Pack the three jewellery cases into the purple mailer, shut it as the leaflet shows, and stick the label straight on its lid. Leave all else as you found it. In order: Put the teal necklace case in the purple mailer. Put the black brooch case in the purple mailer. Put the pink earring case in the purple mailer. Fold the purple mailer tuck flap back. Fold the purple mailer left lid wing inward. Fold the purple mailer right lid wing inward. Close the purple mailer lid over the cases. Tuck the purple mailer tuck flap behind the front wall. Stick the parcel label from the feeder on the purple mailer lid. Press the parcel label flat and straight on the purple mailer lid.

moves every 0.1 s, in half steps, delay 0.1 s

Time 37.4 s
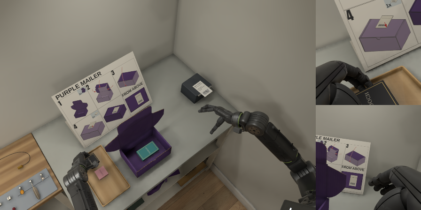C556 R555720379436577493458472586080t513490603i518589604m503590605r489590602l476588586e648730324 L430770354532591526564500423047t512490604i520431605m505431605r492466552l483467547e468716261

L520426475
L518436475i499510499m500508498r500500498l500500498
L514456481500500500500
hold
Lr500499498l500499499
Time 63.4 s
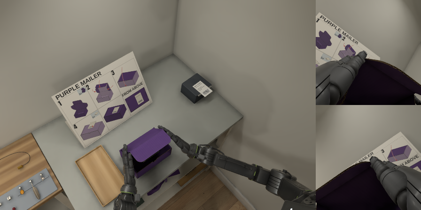C556 R511743359406511467465468588026t547587562i523622579m504629585r485622582l466603572e627739322 L490743345569512571565532431025t547412562i523379580m504371585r485377580l465398573e476736225

R522532486521492463500i500497504 L502530473477506533500
R518532486523498467500r501501499l500500499 L504532479481500534500i500500501r500501502l501499499
R517528489521500472500i500498503 L502528480484498530500l501497497
R526516500509504490500l500500499 L488516477494496511500l501497496
R537500517494508507500i500497503 L469500472503492492500r499503504
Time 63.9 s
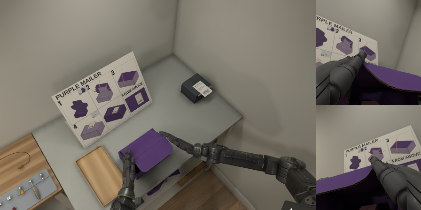C556 R516750357413537466454466582025t547587562i523621582m504629586r485621583l466603572e634731330 L490749340567537564555535424025t547413562i522379581m504371585r486376579l467401576e468727222

R548488528483510522500r500500499 L453488470513490475500l500498497
R552480532481514527500i500501499 L450482469516486472500
R544480523491520515500 L463484474508482484500r500500499
R532476510502526495500 L479486481496476502500
R525466498512534471500i500502497 L493484488485468521500
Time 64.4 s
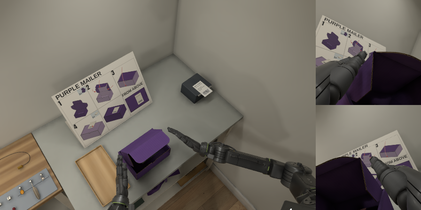C556 R524748361408527471462468587024t547587562i523618584m504629586r485621582l466603571e639734325 L482748335565528571563532429025t547413562i522379581m504371585r485379583l467399575e471729215

R526450494518536456500i500502497e530488499 L498482490476462536500
R532430498516532444500e533450543 L498478494469462545500e513510490
R538412504513524436500i500502497 L493474499464466549500
R544400517506512435500 L482468510461478551500
R547396526503500438500 L473464518456490551500
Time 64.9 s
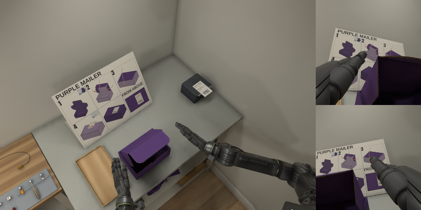C556 R529739362415553493473468591024t547587562i523619584m504629586r485621581l466603571e645730326 L480746333540550576570536439025t547413562i522379581m504371585r485379582l467399575e475732211

R545404529500492448500 L461464527450506547500
R540418529498490460500 L454466534447518544500
R528442521498492475500l500500501 L443468541445530536500
L435474546448538530500
L425486555459548521500
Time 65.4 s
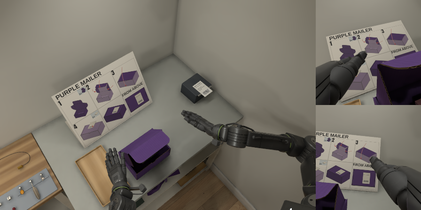C556 R537723368437578493462478590024t547587562i522619584m504629586r485621581l466603571e648709342 L472741339521581554557535426025t547413562i522379581m504371585r485379581l467399575e460717223

L419500562471554514500
L424514557489552505500
L434520549504544498500
L455516534511528495500
hold
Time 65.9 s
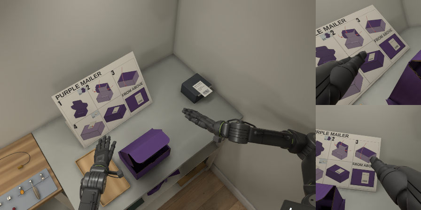C556 R538721369439579492461479590024t547587562i522619584m504629586r485621581l466603572e648707342 L459742348527592529526522406025t547413562i522379581m504371585r485379581l467399575e454703239

L490502506506504500500
hold
hold
hold
Ri500500499
Rt509494504i499496504m500498502r500499502
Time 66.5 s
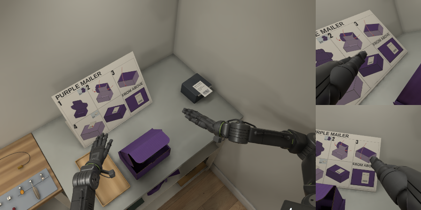C556 R538721368439579492461479590024t547587562i522619583m504629586r485621581l466603572e648707342 L455744351530590531520526406025t547413562i522379581m504371585r485379581l467399575e454704241

Rt519473517i499487511m500489509r501480515l501493506
Rt512447532i499483513m501475516r503437516l505464516
Rt484427538i498477514m501470516r506417486l513436500
Rt452425526m501472510r505434462l514439474
Rt457449512r504471461l506463466
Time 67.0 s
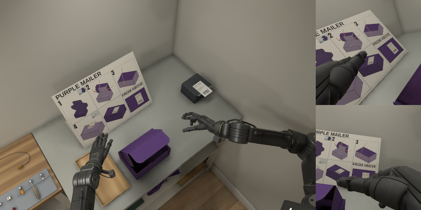C556 R538721368439579492461479590056t555529599i520594602m505602603r489547589l477554584e648707342 L455744351530590531520526406025t547413562i522379581m504371585r485379581l467399575e454704241

Rt469473500l504490475
Rt488489498m500498501r500499494l504500493
Rt493496499r500500496l502500496
Rt497498499l502501498 Lt509507504i499504504m500502502r500500501
Lt519528517i498513513m500511509r501504505
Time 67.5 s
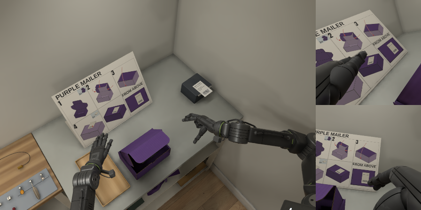C556 R538721368439579492461479590080t514490603i520589604m505590605r492534557l482532552e648707342 L455744351530590531520526406025t547413562i522379582m504371585r485378581l467399575e454704241

Rr500500499 Lt512553533i496522518m499523516r503513512l502501501
Lt484573538i496523516m499530515r504520515l506507507
Lt451575527m500525511r503520513l507508508
Lt456550513i499512506m500516505r502514508l507509507
Lt469528500m500509502r501513506l504507505
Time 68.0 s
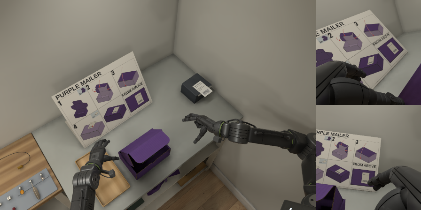C556 R538721368439579492461479590080t513489603i520589604m505590605r492534556l482533550e648707342 L455744351530590531520526406076t534493606i518405601m503403604r489399598l473407582e454704241

Ll502504503
Lt494505498m500503500
hold
Lr500501500
hold
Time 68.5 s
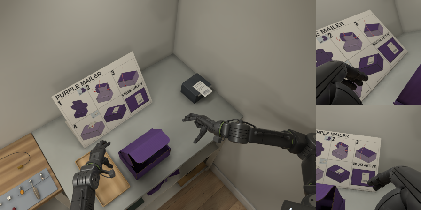C556 R538721368439579492461479590080t513489603i520589604m505590605r492534556l482533550e648707342 L455744351530590531520526406081t513510603i518411604m503410605r489410602l476412585e454704241

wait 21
R476498488500494496500t500509502i500496501m500496500 L519514503496504502500
R447498481500488489500t500515502i500490501m500490500 L534532510492508506500
R414496471498482486500t500516501i500488500m500488500 L553552517488512507500
R395496466499480481500m500488500 L559560521486514508500
R384494459498478479500t499502500i501493499m500490500e368498537 L557558518490512506500
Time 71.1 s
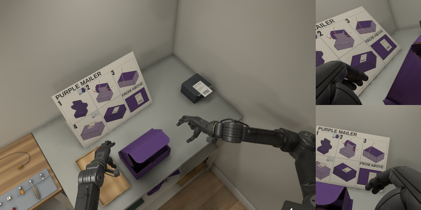C556 R530721366444582488454481587061t513504605i519577606m505580605r492534556l482533550e641708345 L460749352529592526516522404081t513510603i518411604m503410605r489410602l476412585e455705244

R378494457500476478500t499502500m500495500e362488533 L548548512493508505500
R378492455500476478500m500497500 L539536505
R377494454500476478500i500499500 L533528501498502501500
R378494455500476478500 L523518499
R380494457501476480500
